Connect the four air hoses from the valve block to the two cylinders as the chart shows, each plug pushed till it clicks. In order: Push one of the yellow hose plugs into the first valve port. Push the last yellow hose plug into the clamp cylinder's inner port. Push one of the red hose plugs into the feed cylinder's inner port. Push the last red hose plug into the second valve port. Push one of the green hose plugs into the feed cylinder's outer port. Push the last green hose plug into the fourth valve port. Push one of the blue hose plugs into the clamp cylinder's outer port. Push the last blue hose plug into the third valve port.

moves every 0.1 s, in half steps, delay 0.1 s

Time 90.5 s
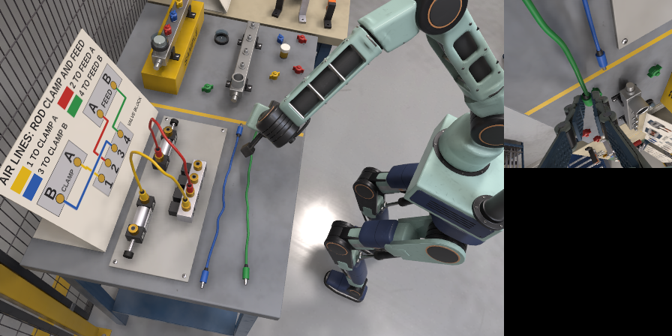C559 R528714415494579561409471530014e595607407

R420456556468530564500
R414462534462528562500
R406466509459530559500
R400468485455530558500
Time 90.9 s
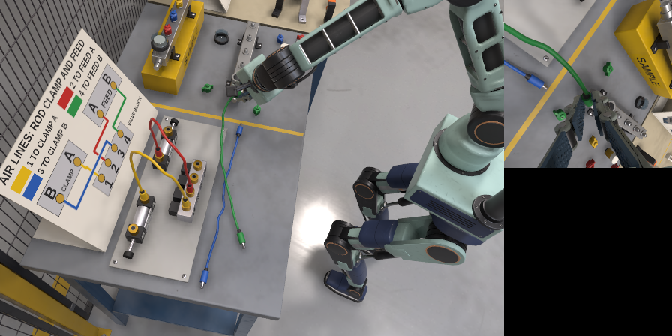C559 R511704428468584543440447560014e606600415

R401474454452534553500
R405476432449538548500
R409478418446538543500
R414480416447536539500
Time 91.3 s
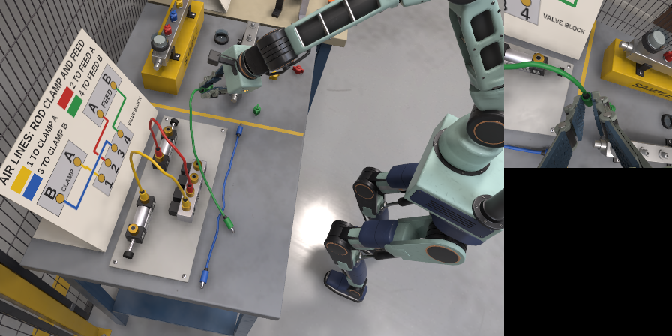C559 R490697420445580525480458589014e605601417

R422486422450532532500
R434496432456528525500
R461516460472518517500
R485532481487508509500
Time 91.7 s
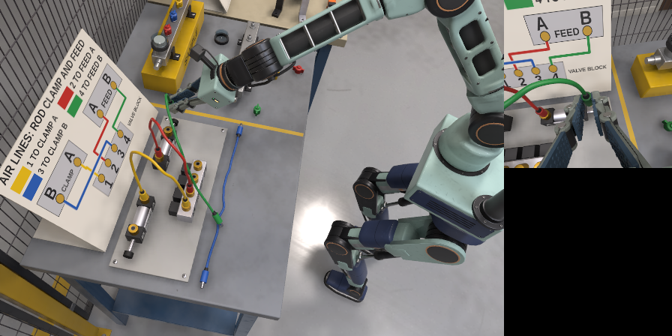C559 R473694404432572513510492599014e598605412

R498526493
R501510498
hold
hold
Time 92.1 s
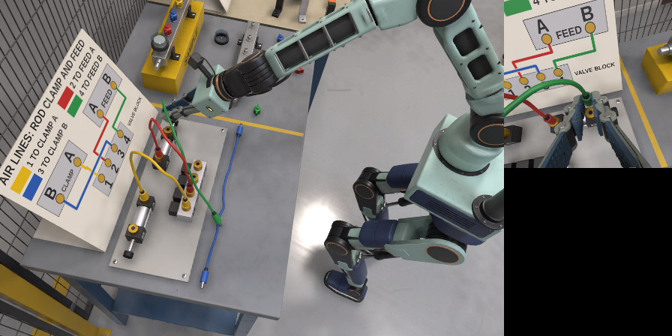C559 R471699402430570511514498599014e596607408

R501504498
R502516494498502499500
R503528490
R500532492
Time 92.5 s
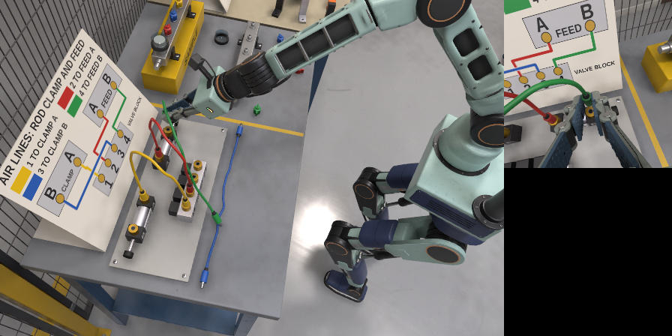C559 R472700401430570511515499599014e595607408

R501528496
R501524498
R500522500
R500520500
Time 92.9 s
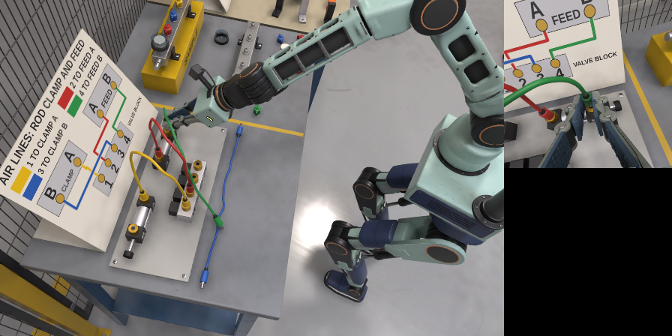C559 R472706400430570511515499599014e593609405

R502522501
R500528500
R500528500
R500534500
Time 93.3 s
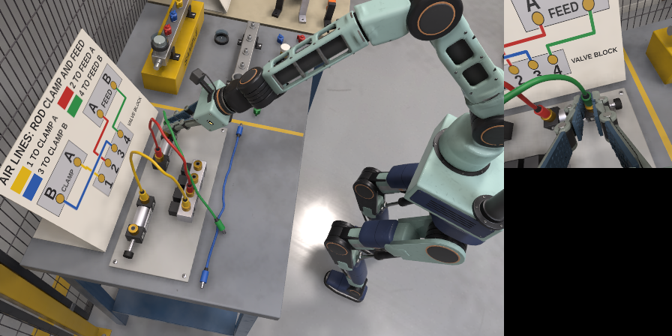C559 R472709400429570511515499599014e592610403

R500536500
R500532500501500496500
hold
hold
